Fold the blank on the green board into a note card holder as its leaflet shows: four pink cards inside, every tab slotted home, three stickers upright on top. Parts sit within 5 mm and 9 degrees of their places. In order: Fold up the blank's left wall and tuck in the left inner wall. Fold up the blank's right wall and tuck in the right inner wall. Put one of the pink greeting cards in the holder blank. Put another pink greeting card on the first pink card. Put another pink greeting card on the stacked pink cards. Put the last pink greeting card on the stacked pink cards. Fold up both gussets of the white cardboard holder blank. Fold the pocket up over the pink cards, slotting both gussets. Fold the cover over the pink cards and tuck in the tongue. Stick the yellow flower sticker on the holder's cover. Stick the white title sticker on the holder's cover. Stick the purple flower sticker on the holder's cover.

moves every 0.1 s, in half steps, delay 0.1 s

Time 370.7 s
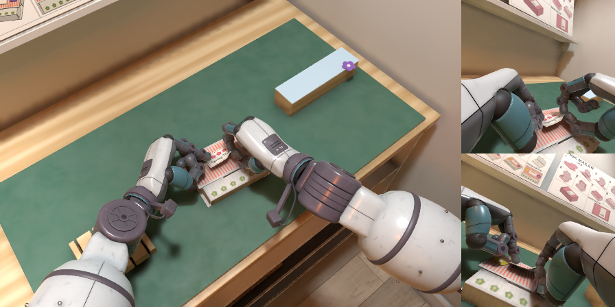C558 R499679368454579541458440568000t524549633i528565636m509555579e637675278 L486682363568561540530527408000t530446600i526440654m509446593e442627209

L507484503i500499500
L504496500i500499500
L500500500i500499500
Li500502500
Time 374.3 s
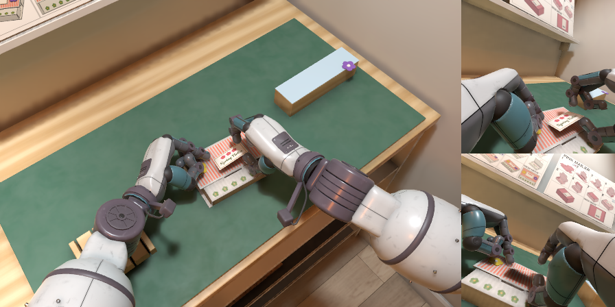C558 R504676367455579541458440568012t523534632i526577635m509554592e641674278 L485683364568561541530528409000t530445600i526439654m509446593e443627210

R523446502t501503501i501497499m500500497 Li500503499
R516446507t501505500i501494498m500499496e517492531 Li500504499
R507472505m500500496e507494523
Rt500501501i499505501m500500503
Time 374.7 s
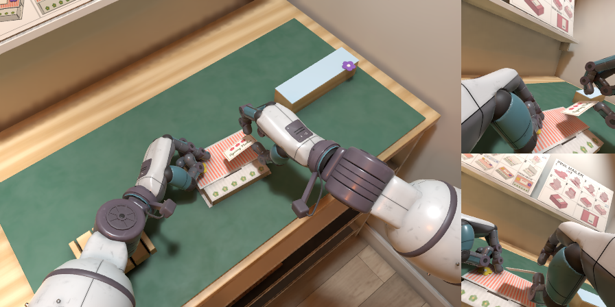C558 R508666367454579541458440568006t525537632i527573634m509554589e645673281 L485683364568561541530528409000t530445600i526439654m509446593e443627210

L501506498i500504499
Rt499498502m500500503
Rm500500501
hold
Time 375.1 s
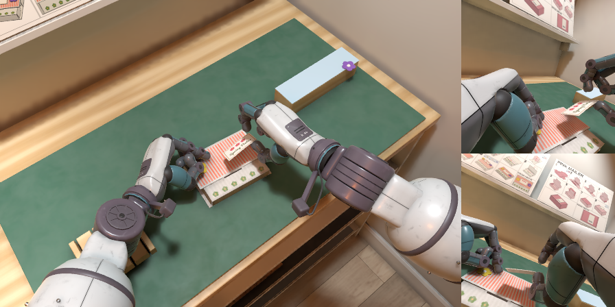C558 R508666367454579541458440568009t524537633i526579635m509554592e646673282 L485683364568561541530528409000t530445600i526439654m509446593e443627210

Li501505498
R500500500
L501504498i501506498
L503498499i501506498
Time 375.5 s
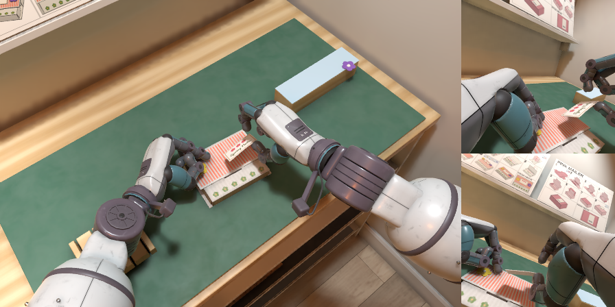C558 R508666367454579541458440568010t524536634i526579635m509554593e646673282 L485683364568561541530528409000t530445600i526441653m509446593e443627210

R494500504496500498500 L500488496
R473502512491500490500 L488470488i500503499
R452504520488498482500 L476460485i500499500
R445504521486496478500t500500499 L472468483i500498501
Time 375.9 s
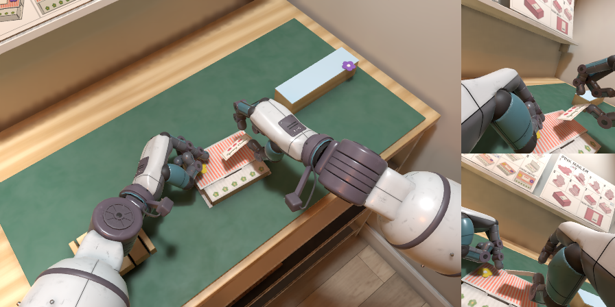C558 R506667368457581539456443570010t524536634i526579635m509554593e643673285 L484680363568561540530527409000t530446600i526442653m509446593e441624209

R450508519486496478500 L482480486
R462510516488498484500 L491490491
R474512510491498490500 L501496498500500500500
R487516505496498494500t501500500e486494518
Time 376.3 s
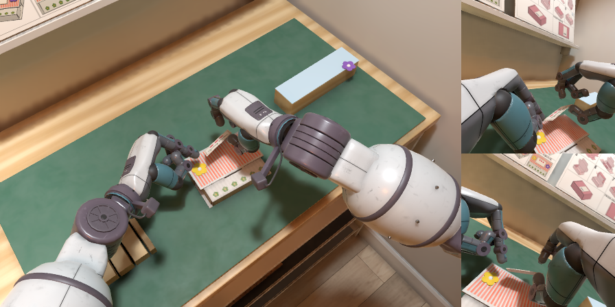C558 R495669372469591529447458574010t524537633i526579635m509554593e629670298 L480675360568562540530527409000t530446600i526440654m509446593e438620205

R497518501e501498507 L504498502
R507522494498500499500 L511500505
R513524490 L521502507
R515520491t500501500 L526502510
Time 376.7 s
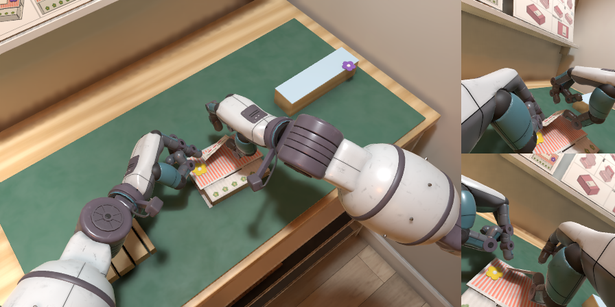C558 R495674372471592527446461574010t525536633i526579635m509554593e628670300 L482675361568562540530527409000t530446600i526440654m509446593e437620206

R514520493 L531506509
R511522494 L530510511
R510520493 L526514510
R509520495 L519518506
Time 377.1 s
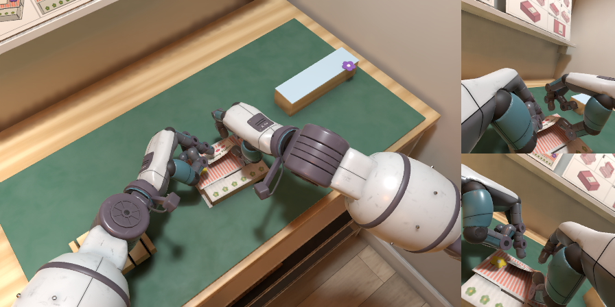C558 R498678370471592527446461574009t525537633i526579635m509554593e632671297 L488676363568562540530527409000t530446600i526440654m509446593e438619209

R506518496t499500501 L514516504
R503512499 L510516502
L505516502
Rt500499500 L502516501
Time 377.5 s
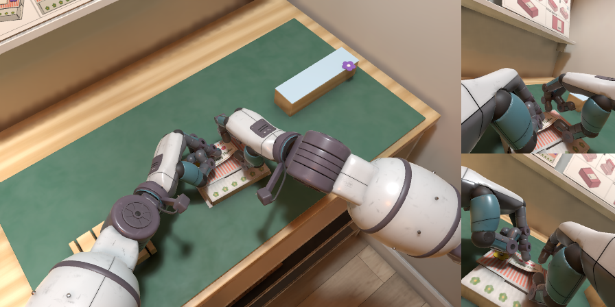C558 R499681370471592528446461574009t524537634i526579635m509554593e634671295 L491679364568562540530527409000t530446600i526440654m509446593e439622211

L502512501
L502510501
L500508500
hold
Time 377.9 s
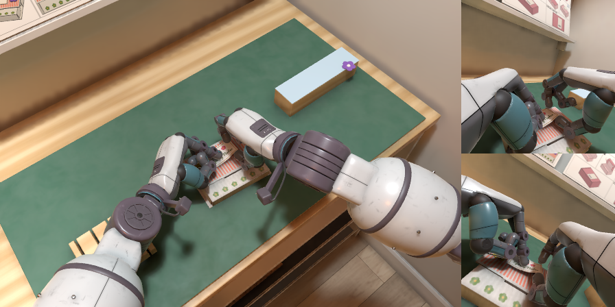C558 R499681370471592528446461574010t524536634i526579635m509554593e634671295 L491682364568562540530527409000t530446600i526440654m509446593e441625211

L500502500
hold
hold
R502500496t500501499 L501500498
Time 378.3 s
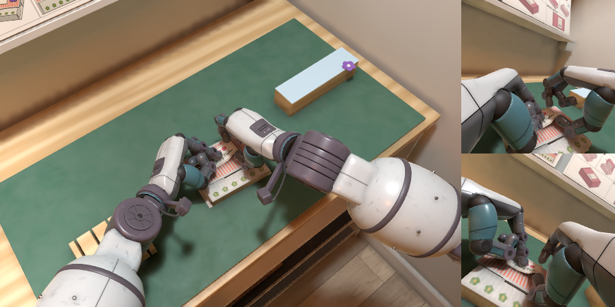C558 R499681370471592528446461574010t524536634i526579635m509554593e634671295 L491682364568562541530527409000t530446600i526440654m509446593e442625211

R504500495 L502500496
R504500495 L504500495
R503500497
R501500498 L501502498
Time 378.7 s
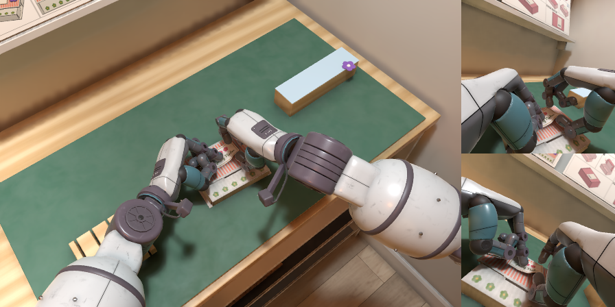C558 R500681369471592527446461574010t524537633i526579635m509554593e634671294 L491682363568562540530527409000t530446600i526440654m509446593e441625210

Li499500500
hold
L500502500
hold
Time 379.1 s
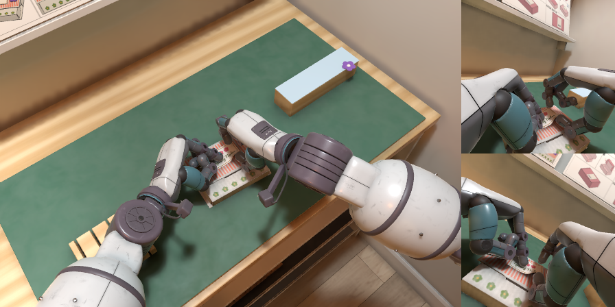C558 R500681369471592528446461574010t524537633i526579635m509554593e634671294 L491682363568562541530527409000t530446600i526440654m509446593e441625210

Rt501500500
hold
L500506500
L500510500
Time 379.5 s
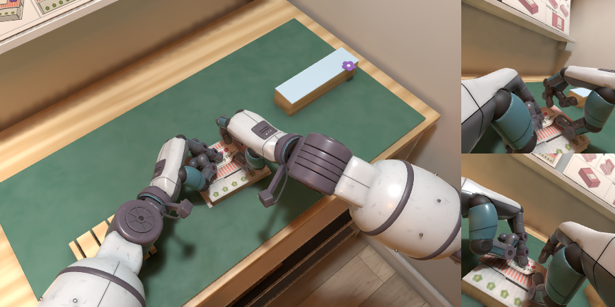C558 R500681369471592528446461574010t525537633i526579635m509554593e634671294 L491682363568561541530527409000t530446600i526440654m509446593e442625210

Rt499500500 L501514498i500501500
L501516498
hold
Rt499500500 L502516501
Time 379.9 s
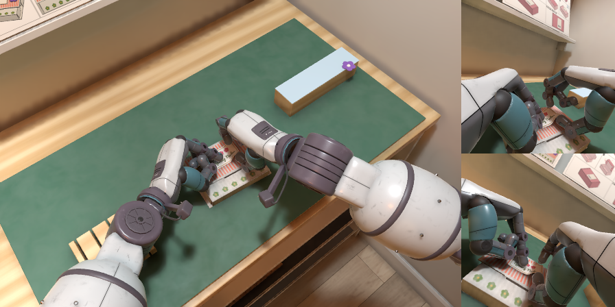C558 R500681369471592528446461574010t524537633i526579635m509554593e634671294 L491682363568561541530528409000t530445600i526440654m509446593e443627210

hold
Li500502499
hold
Li500503499
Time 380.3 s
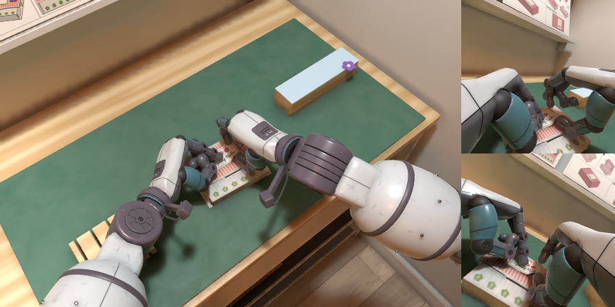C558 R500681369471592528446461574010t524537633i526579635m509554593e634671294 L491682363568561541530528409000t530445600i526440654m509446593e443627210

Li499500500
R502498501 Li499501500
R504498500 Li500501500
R507500499
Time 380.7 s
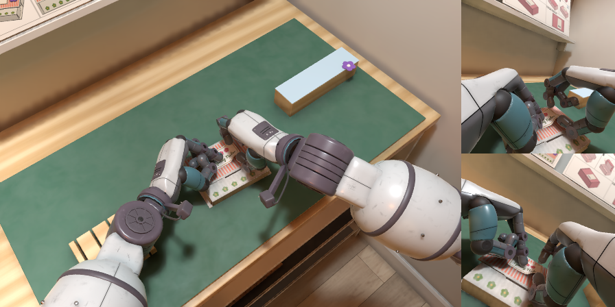C558 R500681368471592528446461574010t524537633i526579635m509554593e635671294 L491682363568561541530528409000t530445600i526440654m509446593e443627210

R507500499
R507500499
R507500499
R510500498
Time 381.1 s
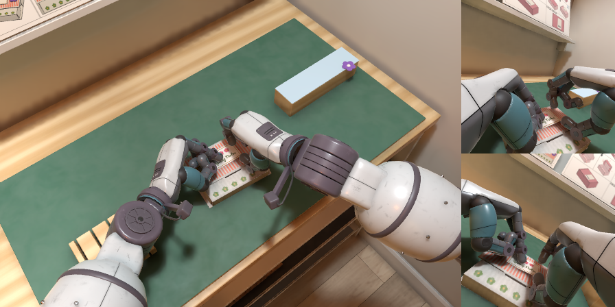C558 R502680368471592528446461574010t524537633i526579635m509554593e636671293 L491682363568561541530528409000t530445600i526440654m509446593e443627210

R510500498
R510500498
R509500500
R509498500
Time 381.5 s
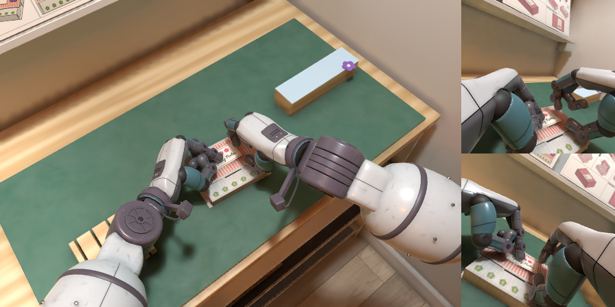C558 R504680367471592528446461574010t524537633i526579635m509554593e639671292 L491682363568561541530528409000t530445600i526440654m509446593e443627210

R508498497 Li499502499
R509498495
R508500497
Li500504499
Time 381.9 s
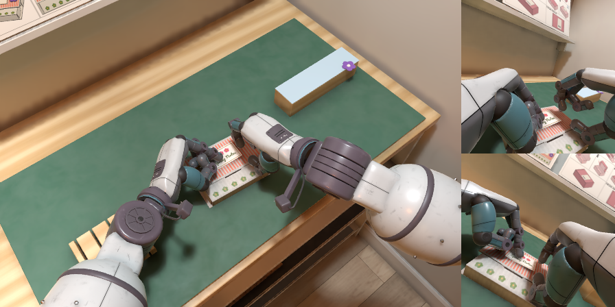C558 R506680366471592528446461574010t524537633i526579635m509554593e641671292 L491682363568561541530528409000t530445600i526440653m509446593e443627210

hold
Li500503499
Li500501499
hold
hold
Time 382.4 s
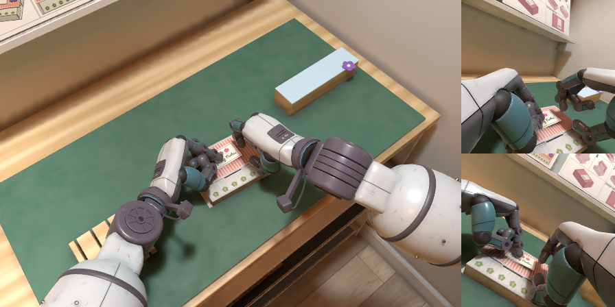C558 R507680366471592528446461574010t524537633i526579635m509554593e641671292 L491682363568561541530528409000t530446600i526441653m509446593e443627210

R498502504 Li499499500
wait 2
Li499498500
hold
Rt500498500i499502500
R507486505e510494513 L501506498i499497501
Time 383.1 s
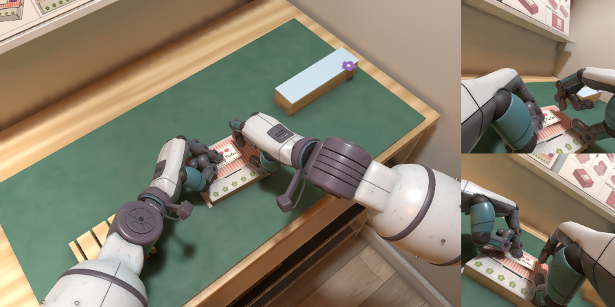C558 R507680366471592528446461574010t524537633i526579635m509554593e641671292 L492683363568561541530528409000t530446600i526441653m509446593e443627210

R516470507i500502500 L501496498
R521458512t500497500i499503500 L509488504
R521458512t501498500i500501500 L519484506i499500500
R524454515t500496500i499504500 L525490507i500501500
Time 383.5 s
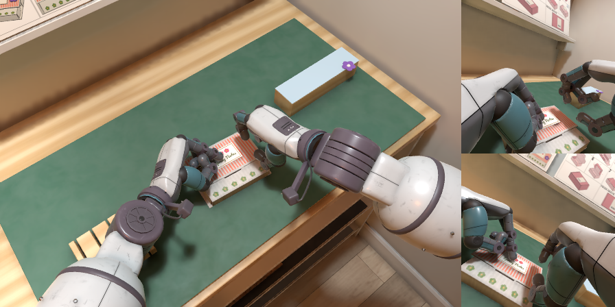C558 R509674367471592528446460574013t524535633i526582635m509554593e643670295 L492681363568561541530527409000t530446600i526439654m509446593e441624211

R527454518t500499500i500501500 L528502506
R528454521t500496500i499505500 L522510505i500501500
R526454520t500496500 L512516503i500501500
R518472513 L504518500
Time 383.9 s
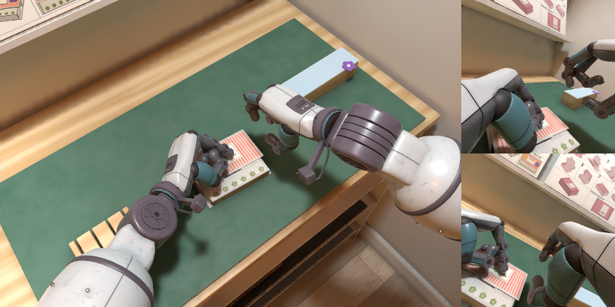C558 R515664371471592528446460574018t524532633i525585635m509554593e647667300 L497681365568562541530527409000t530445600i526439654m509446593e440621214

R507490503i500501500 L501516498
L498512499
L498514499
hold
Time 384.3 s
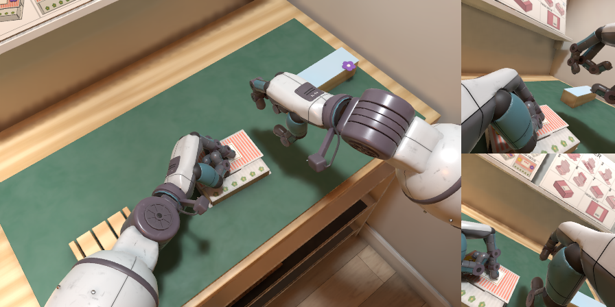C558 R517659373471592528446460574023t524528633i525588635m509554593e648666303 L498682365568561541530528409000t530445600i526440654m509446593e442624214

Li500501500
L499506497
L497494497
L487476499i500501500
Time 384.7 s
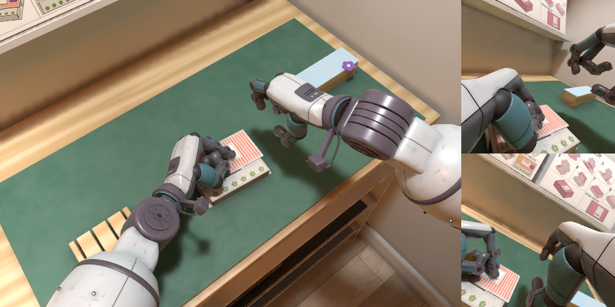C558 R518660372471592527446461574023t524528633i525588635m509554593e648666302 L498683365568561541530527409000t530446600i526440654m509446593e442625213

L477458498e471450502
L469454491
L465462485
L475478487
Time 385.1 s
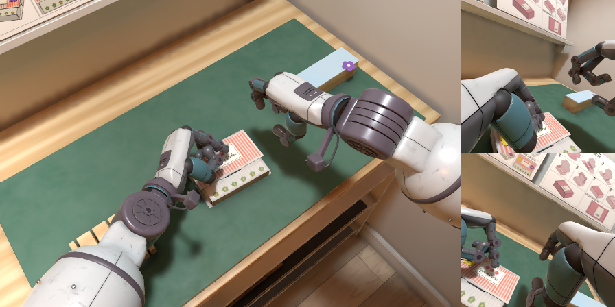C558 R517660373471592528446461574023t524528633i525588635m509554593e648666303 L494675364567562541530527409000t530446600i526441653m509446593e436616213

hold
hold
hold
hold
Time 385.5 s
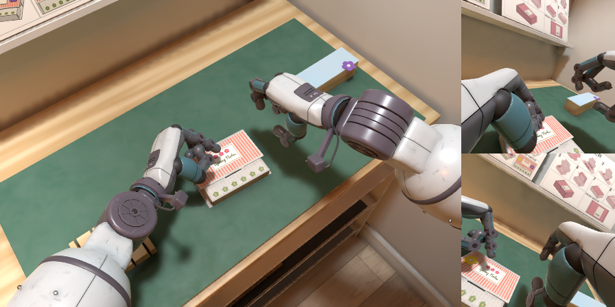C558 R517660373471592527446461574023t524528633i525588635m509554593e648666302 L490672362568562540530527409000t530445600i526441653m509446593e435614211

hold
hold
R501502498 L501502498
hold
hold
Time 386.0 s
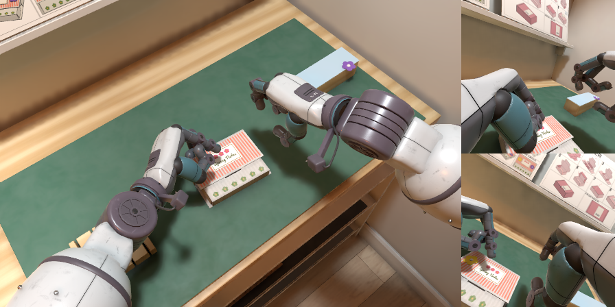C558 R517660373471592528446461574023t524528633i525588635m509554593e648666302 L491672362568562540530527409000t530445600i526441653m509446593e435614211

hold
R501500503
R506500516501502498500
R519498541500506496500e492500508
R533498569496512494500e482502507
R548498594492516492500e473502508
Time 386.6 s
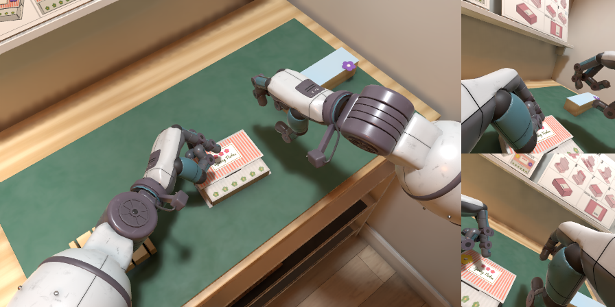C558 R519660377473592528446461575023t524528633i525588635m509554593e647666303 L491673362568562541530527409000t530445600i526441653m509446593e435614211

R565498610491518490500e465502509
R580500616490520489500e461504509
R591504615484520491500e457504509 L500502500
R599508607482518492500e454502510
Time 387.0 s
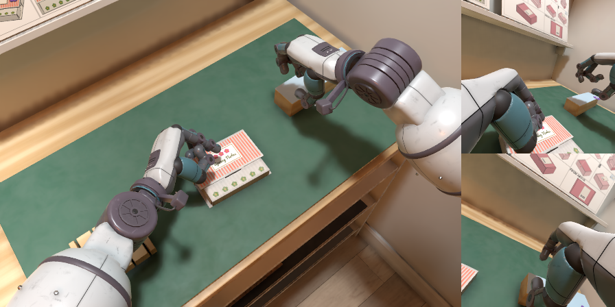C558 R533660399483595525454470584023t524528633i525588635m509554593e641666305 L491673362568562540530527409000t530445600i526441653m509446593e435614211

R602514596481516494500e455502508
R597520578479514497500e456502507
R588522559478512499500e460500506
R574522541482508501500e464498506
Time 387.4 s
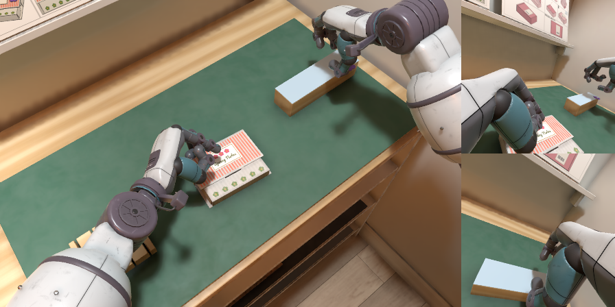C558 R554663419487599511464485592023t524528633i525588635m509554593e631666308 L491673362568562540530527409000t530445600i526441653m509446593e435614211

R558522528484504502500e472500503
R538518517488502501500e481500504
R522508510494502499500e490500502
R508504501498502499500
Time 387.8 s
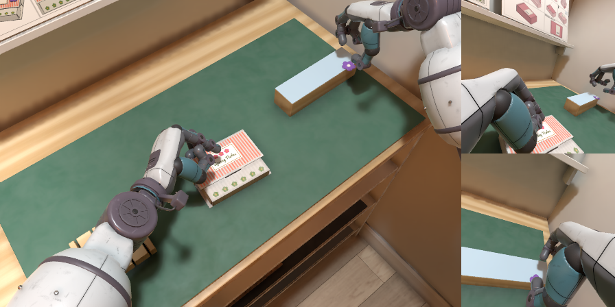C558 R567667426486599500467496594023t524528633i525588635m509554593e625666309 L491673362568562540530527409000t530445600i526441653m509446593e435614211

hold
R500500500
hold
hold
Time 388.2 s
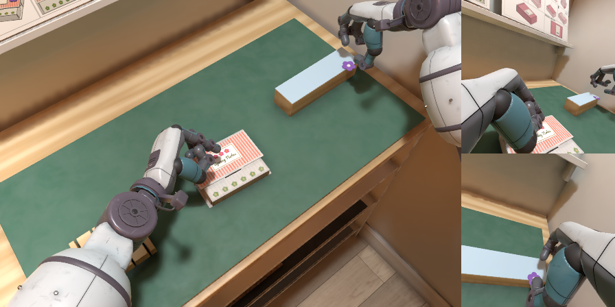C558 R568667426486599499468497595023t524528633i525588635m509554593e625666309 L490673362568562540530527409000t530445600i526441653m509446593e435614211

hold
R500520500
R499538502
R502548501
